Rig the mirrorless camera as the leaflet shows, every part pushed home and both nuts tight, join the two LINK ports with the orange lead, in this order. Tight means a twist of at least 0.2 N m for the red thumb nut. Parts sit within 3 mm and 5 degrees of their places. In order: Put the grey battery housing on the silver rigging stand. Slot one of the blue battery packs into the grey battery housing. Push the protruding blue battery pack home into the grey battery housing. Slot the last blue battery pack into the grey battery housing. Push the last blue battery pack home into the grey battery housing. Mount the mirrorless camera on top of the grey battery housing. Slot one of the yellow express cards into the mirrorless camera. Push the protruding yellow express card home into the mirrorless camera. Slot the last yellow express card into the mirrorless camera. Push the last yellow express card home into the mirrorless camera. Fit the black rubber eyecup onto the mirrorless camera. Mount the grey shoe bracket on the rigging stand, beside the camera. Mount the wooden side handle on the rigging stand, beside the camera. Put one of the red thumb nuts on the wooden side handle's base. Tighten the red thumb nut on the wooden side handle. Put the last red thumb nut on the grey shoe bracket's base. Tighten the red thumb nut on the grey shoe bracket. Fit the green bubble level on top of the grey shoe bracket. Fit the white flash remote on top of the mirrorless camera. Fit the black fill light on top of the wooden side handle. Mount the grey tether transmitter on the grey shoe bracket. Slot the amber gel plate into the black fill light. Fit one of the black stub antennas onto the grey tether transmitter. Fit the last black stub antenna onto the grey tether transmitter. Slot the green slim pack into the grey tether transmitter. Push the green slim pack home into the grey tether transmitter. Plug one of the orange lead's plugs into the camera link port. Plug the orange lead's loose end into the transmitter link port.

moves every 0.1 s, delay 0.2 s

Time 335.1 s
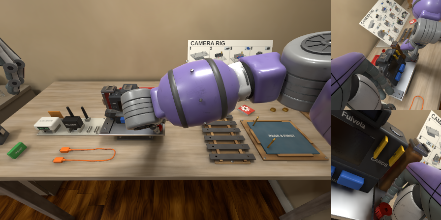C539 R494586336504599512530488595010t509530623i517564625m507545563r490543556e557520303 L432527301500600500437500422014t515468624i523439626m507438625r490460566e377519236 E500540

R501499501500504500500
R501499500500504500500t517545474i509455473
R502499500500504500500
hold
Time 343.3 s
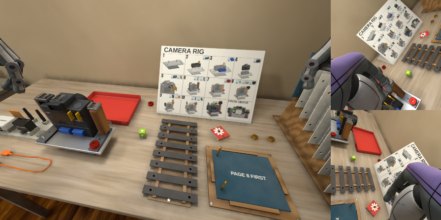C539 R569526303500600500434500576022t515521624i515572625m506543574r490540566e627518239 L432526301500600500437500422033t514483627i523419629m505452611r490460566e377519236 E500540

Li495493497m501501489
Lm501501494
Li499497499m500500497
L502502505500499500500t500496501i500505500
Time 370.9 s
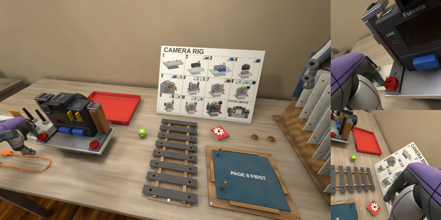C539 R569526303500600500434500576022t515521624i515572625m506543574r490540566e627518239 L399585317495599511540512409030t515481624i513415625m506456574r490460566e376527222 E500540

L496499502i503515499
L490498507500500500500i503512499
L492498513
L499499517i500501500
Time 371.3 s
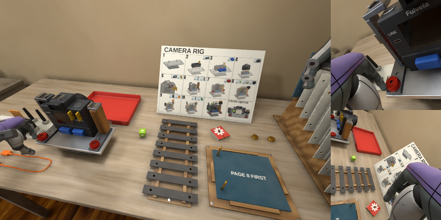C539 R569526303500600500434500576022t515521624i515572625m506543574r490540566e627518240 L397585317496599511540512409023t515481624i515429625m506456574r490460566e376527222 E500540

L507500516i499494501
L512500514i499493501
L510500508i499494500
L504500503
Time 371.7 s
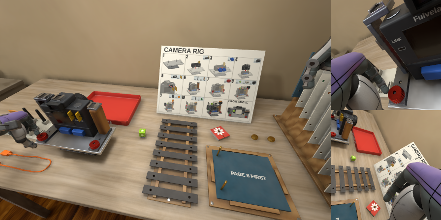C539 R569526303500600500434500576022t515521624i515572625m506543574r490540566e627518239 L397585323496599511540512409023t515480624i516429625m506456574r490460566e376529229 E500540

hold
hold
L499501500t500497500i500501500
L499502500t500494500i500504500
hold
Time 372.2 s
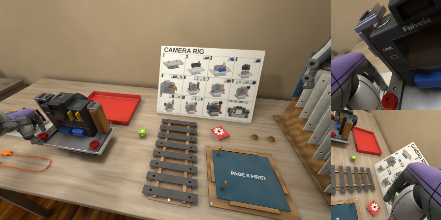C539 R569526303500600500434500576022t515521624i515572625m506543574r490540566e627518239 L399585325495599511540512409025t515480624i515425625m506456574r490460566e376529230 E500540

Lt500496500i500504500
Lt500496500i500504500
Li500504500
Lt500496500i500504500
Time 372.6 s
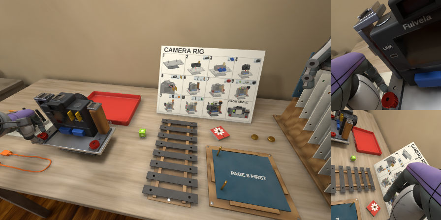C539 R569526303500600500434500576022t515521624i515572625m506543574r490540566e627518239 L399585325495599511540512409017t515475624i515429625m506456574r490460566e376529230 E500540

Lt500501500i500504500
L499500501i500504500
Lt500491498i500507498
Lt502471490i503524491m500500497r500500498
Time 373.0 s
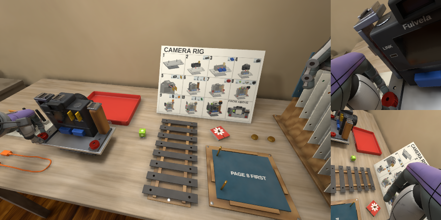C539 R569526303500600500434500576022t515521624i515572625m506543574r490540566e627518239 L399585325495599511540512409014t515474625i515434625m506456574r490460566e376529230 E500540

Lt505456478i507537480r500500497
L500500500t507452474i509541476m500500497
Lm500500497r500500497
L500499501500501500500i509542476m500500497r500500497
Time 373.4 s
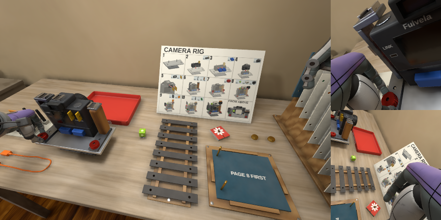C539 R569526303500600500434500576022t515521624i515572625m506543574r490540566e627518240 L399585325495599511540512409010t515471624i515435625m506456571r490460563e376529230 E500540

L499499501500506500500i509542475m500500497
L499499501501512500500t506455475m500500497r500500497
L499499501501515500500
L499499501501516500500m500500497r500499497
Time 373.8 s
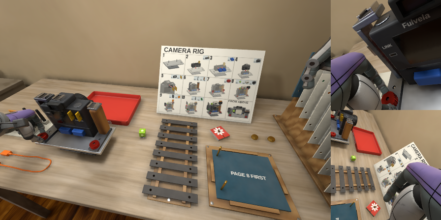C539 R569526303500600500434500576022t515521624i515572625m506543574r490540566e627518240 L399585325497599511533512406010t516470624i515435625m507456568r490460560e376529229 E500540

L500499502501515500500
L500499502501513500500i509543475m500500497r500499498
L501499502501512500500
L501499502500512500500t499456476m500499498r500499499
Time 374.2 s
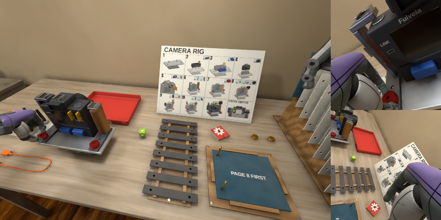C539 R569526303500600500434500576022t515521624i515572625m506543574r490540566e627518240 L398585325499599512513512402009t521469624i515435625m507456565r490459557e376528225 E500540

L502499502500509500500
L502499502501506500500
L503499501501505500500t496457476i509543474r500499499
L503499501501505500500
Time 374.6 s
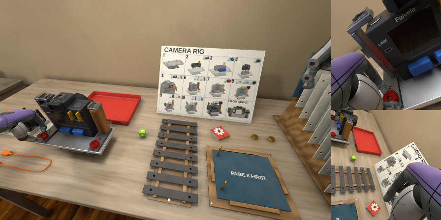C539 R569526303500600500434500576022t515521624i515572625m506543574r490540566e627518240 L398585325500599512502512401009t523469624i515435625m507455563r490458556e376527225 E500540

L503499502500504500500
L503499502500504500500t495457476i509544474
L503499502501504500500
L503499501501505500500t494457476
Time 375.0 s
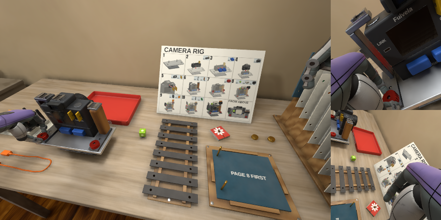C539 R569526303500600500434500576022t515521624i515572625m506543574r490540566e627518240 L398585325500599511498511401009t523469624i515435625m507455563r490457555e376527224 E500540

hold
L502499502500504500500
L502499502500504500500t494457476i509545473
L502499502501505500500
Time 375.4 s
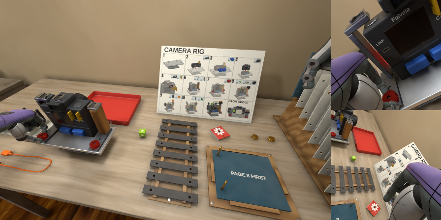C539 R569526303500600500434500576022t515521624i515572625m506543574r490540566e627518240 L398585325501599511494511401009t522469624i515434625m507455563r490457555e376527224 E500540

Lt493457476
hold
L500500500500500500500
Lt492457476i508545472
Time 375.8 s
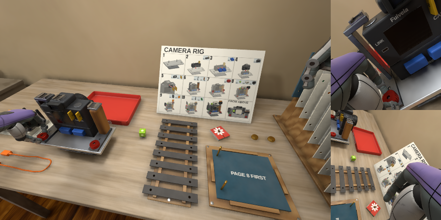C539 R569526303500600500434500576022t515521624i515572625m506543574r490540566e627518240 L398585325501599512491512401009t521469624i515434625m507455563r490457555e376527224 E500540

hold
hold
Lt492459477i508547472
Lt494469486i506536484
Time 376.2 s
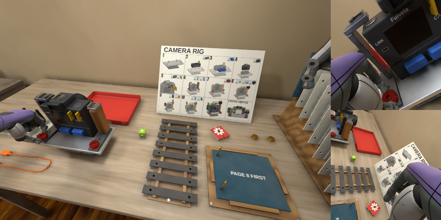C539 R569526303500600500434500576022t515521624i515572625m506543574r490540566e627518240 L398586324501599511492511401009t520468623i515433624m507455563r490457555e376527224 E500540

Lt497491497i502511497
Lt500501500i500499500
Lt500501500i500498500
Lt499501500i500498500
Lt498501500i500498500
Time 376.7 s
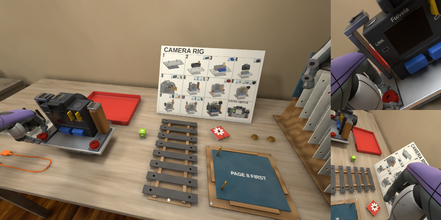C539 R569526303500600500434500576022t515521624i515572625m506543574r490540566e627518239 L398585325501599512491512401012t522470624i515432625m507455563r490457555e376527224 E500540

Lt497506500i500495500m500501502r500501502
Lt495509500i500495500m500501506r500501505
Lt495508500m500500507r500501506
Lt496503500i500500501m500500506r500501505
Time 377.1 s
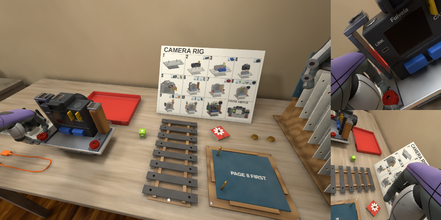C539 R569526303500600500434500576022t515521624i515572625m506543574r490540566e627518239 L398585325501599512491512401020t519476624i515427625m507456565r490458558e376527224 E500540

Lt498500500i500502500m500500506r500501505
Li500502500r500501504
Lr500501503
hold
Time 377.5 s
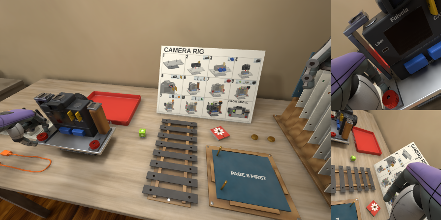C539 R569526303500600500434500576022t515521624i515572625m506543574r490540566e627518239 L398585325501599512491512401022t515479624i515427625m507456573r490459564e376527224 E500540

Lr500500501
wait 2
L500493501t500503500i500497500
L500484501500501500500
L500472497
L499464492
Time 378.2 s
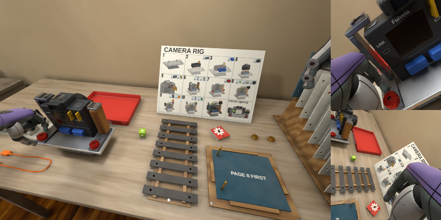C539 R569526303500600500434500576022t515521624i515572625m506543574r490540566e627518239 L398582325501599512490512401025t515481624i515425625m507456574r490460566e376527224 E500540

L498456484
L496452478499499500500
L496451475
L497450475
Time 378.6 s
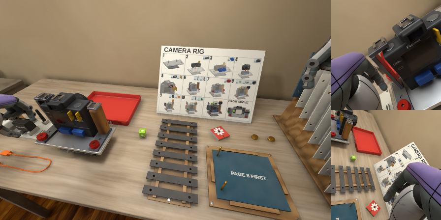C539 R569526303500600500434500576022t515521624i515572625m506543574r490540566e627518239 L397565319501599512490512401027t515482624i515425625m507456574r490460566e376524217 E500540

L505451478498500500500e501499493
L516453483e499504505
L532464496498499500500
L545478508498499500500
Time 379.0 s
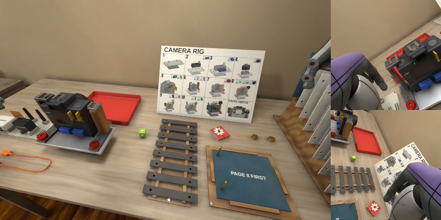C539 R569526303500600500434500576022t515521624i515572625m506543574r490540566e627518240 L400545310501599510491510401027t515482624i515425625m507456574r490460566e377523213 E500540

L552490516498499500500
L552497520
L554500522498500500500
L554501522
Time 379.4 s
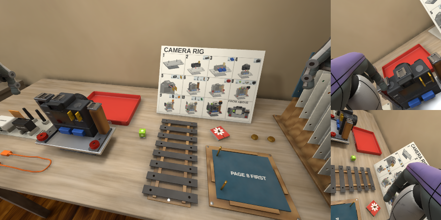C539 R569526303500600500434501576022t515521624i515572625m506543574r490540566e627518239 L419539315500600508492508401027t515482624i515425625m507456574r490460566e376525232 E500540

L553500521499499500500
L553500521499499500500e524498558
L552500521499499500500
L553500521
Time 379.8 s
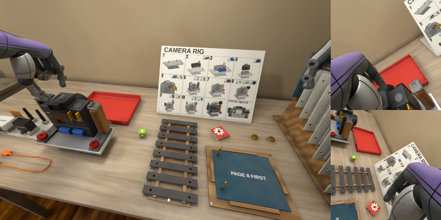C539 R569526303500600500434501576022t515521624i515572625m506543574r490540566e627518239 L441539324500600506493506400027t515482624i515425625m507456574r490460566e384526258 E500540

L553501521499500500500
L552503520499500500500
L551511519499499500500
L545521517499499500500e532503528
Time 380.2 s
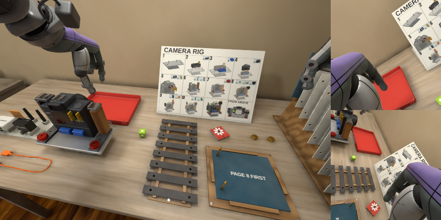C539 R569526303500600500434501576022t515521624i515572625m506543574r490540566e627518239 L463540333500600504494504400027t515482624i515425625m507456574r490460566e399525279 E500540

L533536513
L521547509499500499500
L510554504499499499500
L503555501
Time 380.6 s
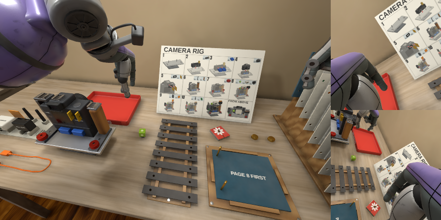C539 R569526303500600500434500576022t515521624i515572625m506543574r490540566e627518239 L477553339500600502495502400027t515482624i515425625m507456574r490460566e409529287 E500540

L500556500500500500500e494526493
L499556500e495525492
L499552500499500500500e497523493
L499546500e499521494
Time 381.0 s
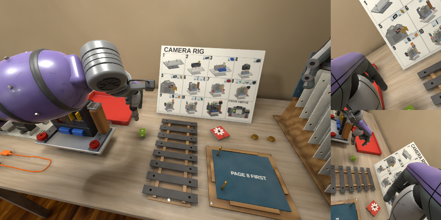C539 R569526303500600500434500576022t515521624i515572625m506543574r490540566e627518240 L478576339500600501495501400027t515482624i515425625m507456574r490460566e408540285 E500540

L500533500
L500521499
L500509499
hold
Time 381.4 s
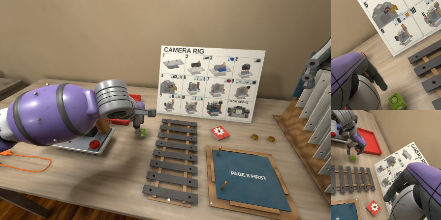C539 R569526303500600500434500576022t515521624i515572625m506543574r490540566e627518239 L478591339500600500496500400027t515482624i515425625m507456574r490460566e407547283 E500540

L500500500
hold
L500501501
L501503503500499500500
L501507506500498500500
L501511507500497500500
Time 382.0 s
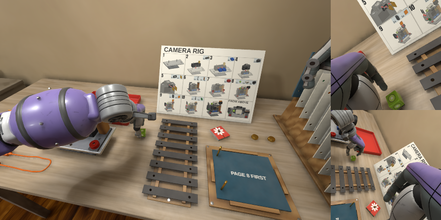C539 R569526303500600500434500576022t515521624i515572625m506543574r490540566e627518240 L478592339500600500496500400027t515482624i515425625m507456574r490460566e408548283 E500540

L501514506
L501514504500499500500
L500512501
L500510500
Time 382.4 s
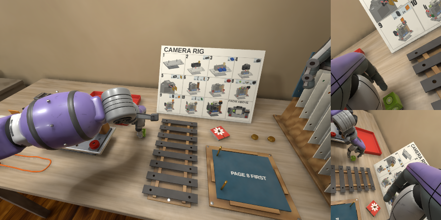C539 R569526303500600500434500576022t515521624i515572625m506543574r490540566e627518239 L479597342500600500499500400027t515482624i515425625m507456574r490460566e410551284 E500540

L500507500
L500503500
hold
hold
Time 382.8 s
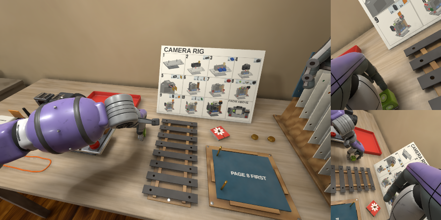C539 R569526303500600500434500576022t515521624i515572625m506543574r490540566e627518239 L479600342500600500499500400027t515482624i515425625m507456574r490460566e410552284 E500540

Lt500495500i500504500
hold
Lt500495500i500504500
Lt500496500i500504500
Li500504500
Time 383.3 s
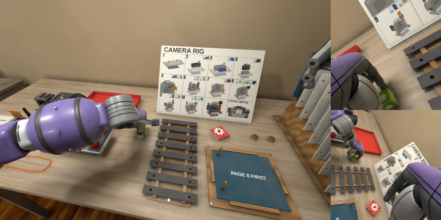C539 R569526303500600500434500576022t515521624i515572625m506543574r490540566e627518239 L479600342500600500499500400021t515478624i515428625m507456574r490460566e410552283 E500540

Lt500497500i500504500
Lt500497500i500504500
Lt500497500i500504500
Lt500497500i500504500
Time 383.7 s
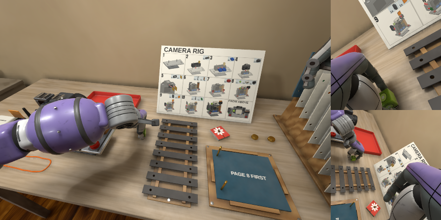C539 R569526303500600500434500576022t515521624i515572625m506543574r490540566e627518239 L479600342500600500499500400015t515474624i515432625m507456574r490460566e410552283 E500540

Lt500496500i500504500
Li500499500
Lt500495499i501506499r500500499
Lt501489496i502513496m500500497r500500497
Lt501484495i503519494
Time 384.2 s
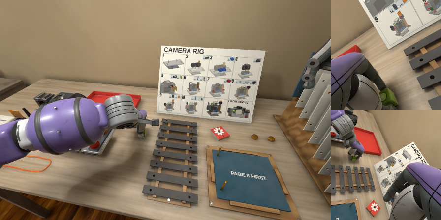C539 R569526303500600500434500576022t515521624i515572625m506543574r490540566e627518240 L479600342500600500499500400011t515471624i515434625m507456574r490460566e410552283 E500540

Lt501483495m500500497r500500497
Lm500500497r500500497
Lt502482495m500500497
Lm500500497r500500497
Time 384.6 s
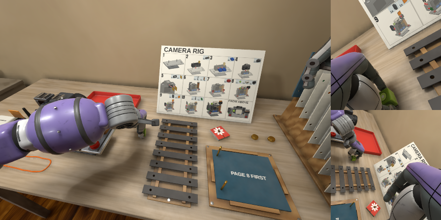C539 R569526303500600500434500576022t515521624i515572625m506543574r490540566e627518239 L479600342500600500499500400009t515470624i516437625m507456571r490460563e410552283 E500540

hold
L500496500m500500497r500499497
L500489501
L500478499e498487503
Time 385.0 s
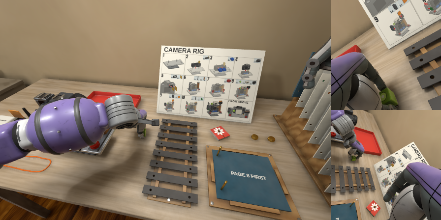C539 R569526303500600500434500576022t515521624i515572625m506543574r490540566e627518239 L479600342500600500499500400009t515470624i516437625m507456567r490459559e410552284 E500540

L499466494500501500500m500500497r500499498e496481503
L498456489e494479502
L497451484500501500500e493478501
L497448481500501500500e494476501
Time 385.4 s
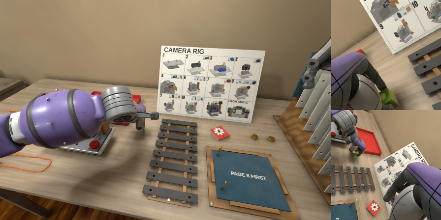C539 R569526303500600500434500576022t515521624i515572625m506543574r490540566e627518239 L478590340500600500498501400009t515470624i516437625m507456564r490458557e408546284 E500540

L497448480500502500500e494475500
L497447479e495474500
L495448480499501500500e496473500
L490449481499502500500
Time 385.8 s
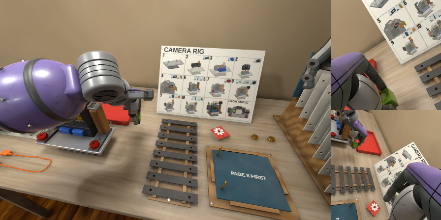C539 R569526303500600500434500576022t515521624i515572625m506543574r490540566e627518239 L477568333500600501496501400009t515470624i516437625m507456563r490458556e405536284 E500540

L482452483
L470461487499502500500
L457472493499503500500
L448484498
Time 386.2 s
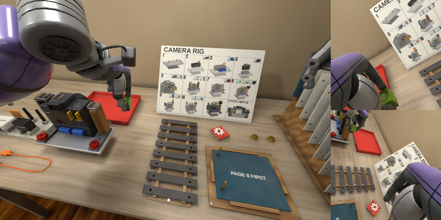C539 R569526303500600500434500576022t515521624i515572625m506543574r490540566e627518239 L472548325500600501494501400009t515470624i516437625m507456563r490458556e400526280 E500540

L445494502500502500500
L444499504500502500500e469503456
L444500505500502500500e473502456
L443500505500502500500e479500459
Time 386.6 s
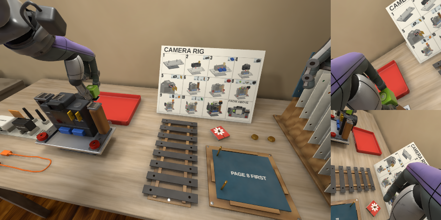C539 R569526303500600500434500576022t515521624i515572625m506543574r490540566e627518239 L451542324501600500491500400009t515470624i516437625m507456563r490458556e387527264 E500540

L444500505500502500500
L445501505500502500500
L443503505500502500500
L451510506500502500500
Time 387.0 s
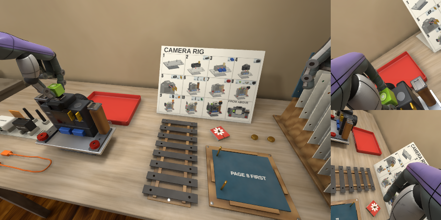C539 R569526303500600500434500576022t515521624i515572625m506543574r490540566e627518239 L427542326501600500488500401009t515470624i516437625m507456563r490458556e380527248 E500540

L466521508500502500500
L481522511
L493512513
L501503511
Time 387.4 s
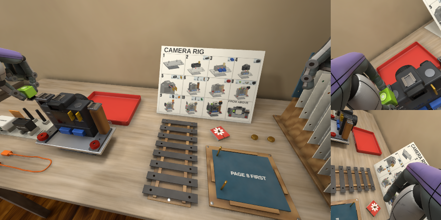C539 R569526303500600500434500576022t515521624i515572625m506543574r490540566e627518239 L409548328502600500485500401009t515470624i516437625m507456563r490458556e378528241 E500540

L502500506
hold
L500500500
hold
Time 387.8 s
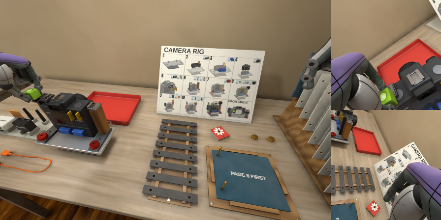C539 R569526303500600500434500576022t515521624i515572625m506543574r490540566e627518239 L409550332502600500485500401009t515470624i516437625m507456563r490458556e378529244 E500540

Lt503483494m500499500r500499500
L500501501500501499500
L500502502
L500501503
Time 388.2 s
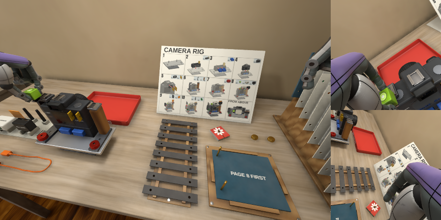C539 R569526303500600500434500576022t515521624i515572625m506543574r490540566e627518239 L409550332502600500484500401009t516470624i516437625m507455563r490457556e378529244 E500540

L500500503
L500500503
hold
L500501502
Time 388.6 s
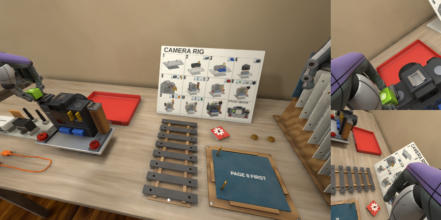C539 R569526303500600500434500576022t515521624i515572625m506543574r490540566e627518239 L409550333502600500484500401009t516470624i516437625m507455563r490457556e379529245 E500540

hold
L501502502
hold
L501503501
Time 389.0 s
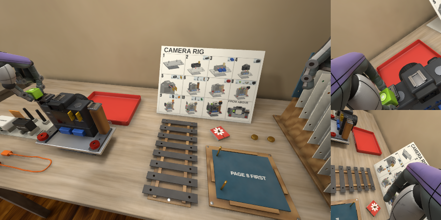C539 R569526303500600500434500576022t515521624i515572625m506543574r490540566e627518240 L409550334502600500484500401010t516471624i516438625m507455563r490457556e379529245 E500540

L500502501
L500501501
L500500502
L500500502
